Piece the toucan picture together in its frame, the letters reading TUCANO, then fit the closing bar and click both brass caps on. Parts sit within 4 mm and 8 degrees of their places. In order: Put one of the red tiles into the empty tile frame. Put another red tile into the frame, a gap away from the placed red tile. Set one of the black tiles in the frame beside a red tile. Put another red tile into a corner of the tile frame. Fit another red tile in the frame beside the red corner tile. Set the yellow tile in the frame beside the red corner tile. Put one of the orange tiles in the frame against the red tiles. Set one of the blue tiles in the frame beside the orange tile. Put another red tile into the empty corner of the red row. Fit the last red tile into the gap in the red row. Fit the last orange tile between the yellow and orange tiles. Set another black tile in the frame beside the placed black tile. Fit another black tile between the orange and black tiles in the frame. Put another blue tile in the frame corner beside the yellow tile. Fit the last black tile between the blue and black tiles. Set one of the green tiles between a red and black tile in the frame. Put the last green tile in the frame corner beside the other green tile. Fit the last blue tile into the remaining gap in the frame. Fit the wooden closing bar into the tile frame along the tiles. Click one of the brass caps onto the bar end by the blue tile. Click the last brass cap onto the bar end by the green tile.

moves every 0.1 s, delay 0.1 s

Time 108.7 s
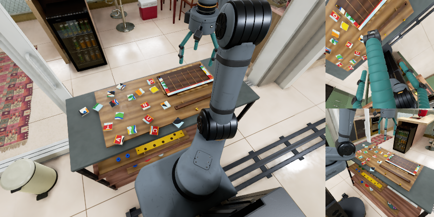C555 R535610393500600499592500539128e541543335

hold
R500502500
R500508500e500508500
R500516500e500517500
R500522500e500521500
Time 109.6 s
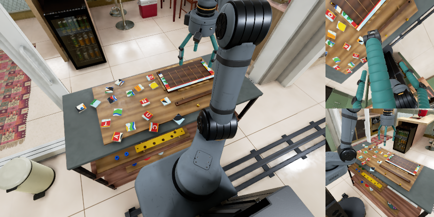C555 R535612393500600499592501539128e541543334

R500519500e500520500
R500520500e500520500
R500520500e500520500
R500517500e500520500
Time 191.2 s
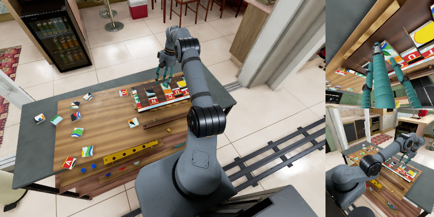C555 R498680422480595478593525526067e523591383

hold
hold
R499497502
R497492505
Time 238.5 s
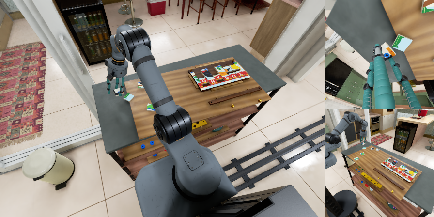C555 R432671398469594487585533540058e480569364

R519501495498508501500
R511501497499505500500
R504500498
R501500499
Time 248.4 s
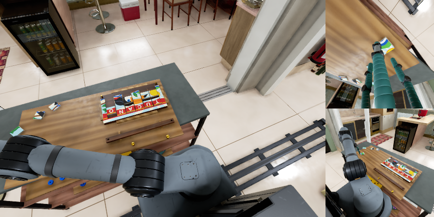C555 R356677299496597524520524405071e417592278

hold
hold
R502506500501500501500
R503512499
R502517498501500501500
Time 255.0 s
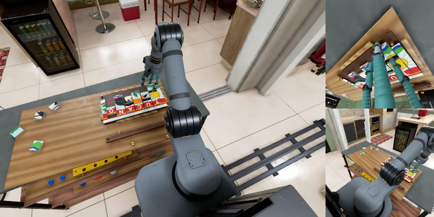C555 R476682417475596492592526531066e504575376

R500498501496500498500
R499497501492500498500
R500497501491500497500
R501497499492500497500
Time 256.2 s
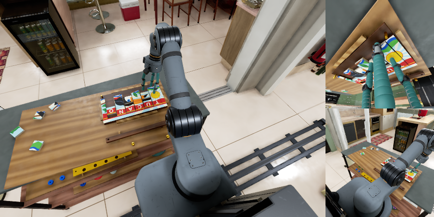C555 R478680411480595478593526527066e503579378

R497492507500501500500
R496488506500503500500
R495485504500507500505
R491485504501515500500
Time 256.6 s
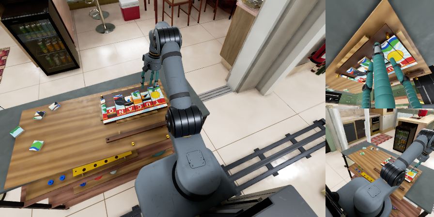C555 R476676413479595478594526523066e503578377

R487488506501523500500
R484494508502530500500
R481498509502534500500
R481499509502536500500
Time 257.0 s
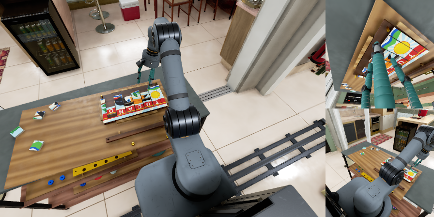C555 R470672417474596490596525487071e500572373

R481499510503537499500
R481500510503537498500
R481500509502537498500
R482500508502538499500
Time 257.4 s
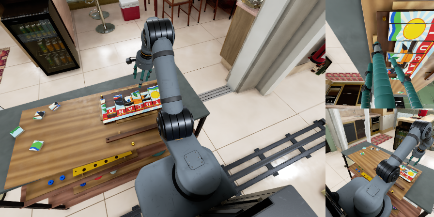C555 R462672421475596508575525438071e492568366

R482500508502538498500
R482499508501537498500
R482499508501537497500
R483500507501538497500
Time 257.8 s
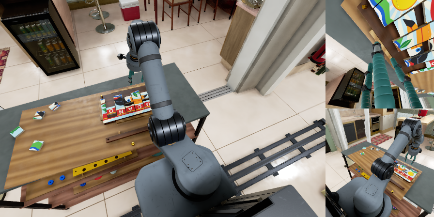C555 R454672424486597521530524408071e480569361

R483500506501538497500
R484500505500537497500
R484500505500536497500
R485501505500532498500
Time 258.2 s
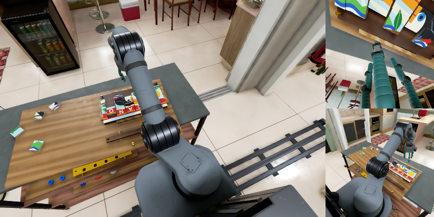C555 R447672427504597524476524406071e467579361

R487501504500527499500
R492500502500518499500
R496500501500510499500
R498500501500504500500
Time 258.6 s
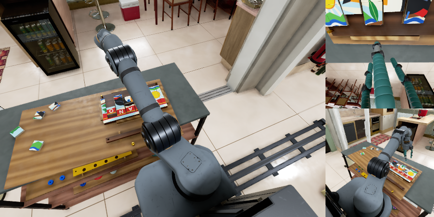C555 R442672428514597520446525420071e462590363

hold
R500500500500500500500
hold
hold
hold
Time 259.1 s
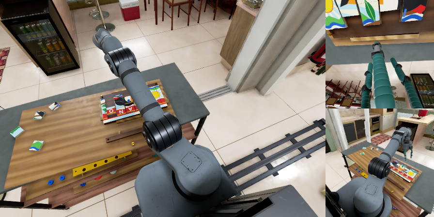C555 R442672428515597520444525421071e462591364

B500505500
B500513500
B501522500
R497500499 B501531500
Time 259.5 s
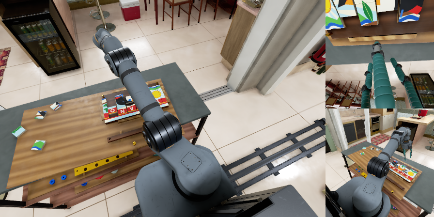C555 R441672428514597520444525421071e461591364

B500539500
B500546500
B501553500
B501558500
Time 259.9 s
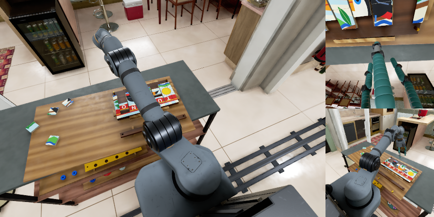C555 R441672428514597520444525421071e461591364

B500562500
B501565501
B501567501
B500568500
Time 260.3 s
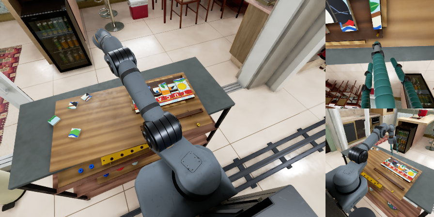C555 R441672428515597520444525421071e462591364

B501568500
B501566500
B501563500
B501559500
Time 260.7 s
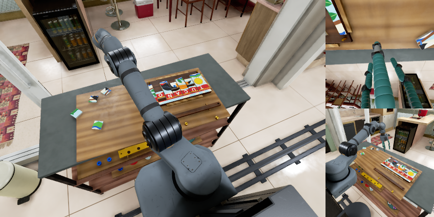C555 R442672428515597520444525421071e462591364

B500554500
B501548500
B501541500
B500533500
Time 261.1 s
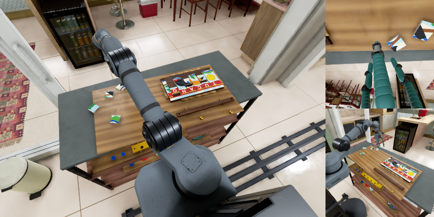C555 R442672428515597520444525421071e462591364

B500524500
B500516500
B500507500
hold
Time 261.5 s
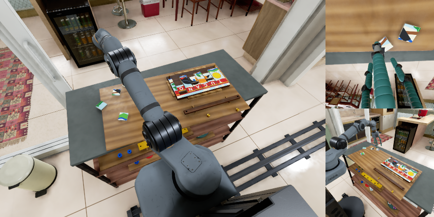C555 R442672428515597520444525421071e462591364

hold
hold
hold
hold
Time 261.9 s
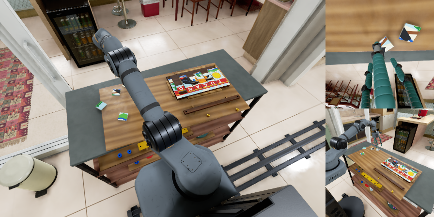C555 R442672428515597520444525421071e462591364

hold
hold
R500509501501500500500
R501520502
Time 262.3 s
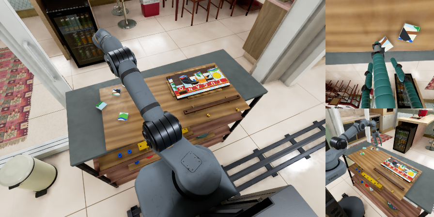C555 R441673428515597520444525421071e461592364

R501528502501500500500
R501531502501500500485
R499521501
R499508501
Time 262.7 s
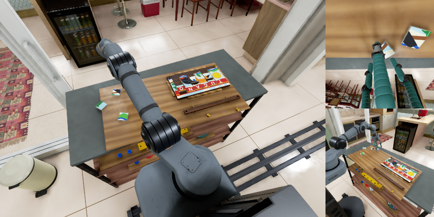C555 R442685429515597521444526421064e461597364

R500501500
hold
hold
hold
hold
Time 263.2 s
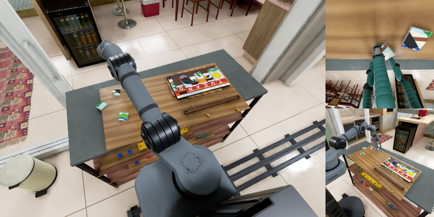C555 R442685429515597522444526421059e460597364

hold
R501501501
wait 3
R500497501500500499492
R501493501500499499500
R503485500500494500500
R507478500501488500500
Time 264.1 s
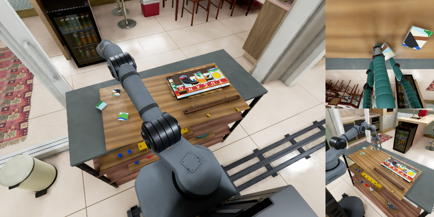C555 R442683429515596522446526420059e461594364

R512475502501480500500
R518478503500472499500
R522485504500465499500
R524491503501461500500
